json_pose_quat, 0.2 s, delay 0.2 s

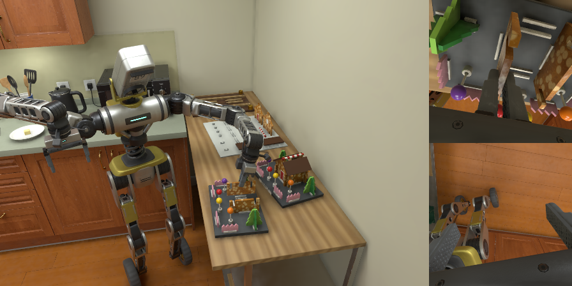R 288 -319 302, 0 0 -100, 0 -100 0, 110. L 518 282 105, -11 -21 -97, 90 -43 -1, 7. Base. Camera 1355 -323 914, -75 43 -51, 51 86 -3
{"right": {"position": [0.288, -0.319, 0.302], "rotation": [0.000, 1.000, 0.000, 0.000], "gripper": 0.110}, "left": {"position": [0.518, 0.282, 0.105], "rotation": [0.062, 0.838, 0.531, -0.104], "gripper": 0.007}, "base": [0.000, 0.000, 0.000]}

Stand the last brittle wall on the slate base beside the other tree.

{"right": {"position": [0.288, -0.319, 0.301]}, "left": {"position": [0.517, 0.282, 0.097], "rotation": [0.062, 0.839, 0.531, -0.102], "gripper": 0.006}}
